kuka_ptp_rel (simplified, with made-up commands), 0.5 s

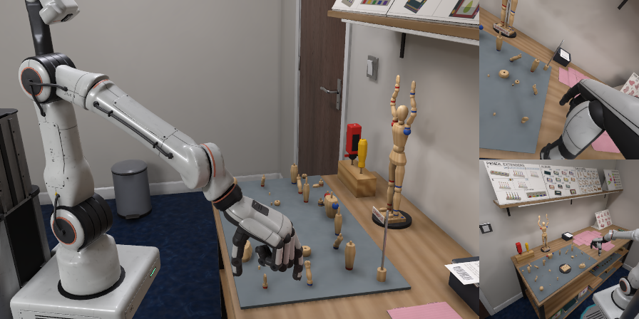R joints 15 -10 129 13 32 -41, 534 -71 107, 0 0 -100, 100 2 0, 77, tips 22 -2 177, 22 131 178, 9 62 106, -14 57 94, -30 55 85. Torso joints 383. Camera 626 -925 697, -16 92 -35, 99 16 -3

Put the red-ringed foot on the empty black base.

PTP_REL {A1 -15.23, A2 0.16, A3 -2.29, A4 -15.52, A5 -0.70, A6 24.30}
GRIP(44.5)
SET_thumb({thumb_x 0.1, thumb_y 18.5, thumb_z 0.1})
SET_index({index_x 0.1, index_y -20.5, index_z 0.0})
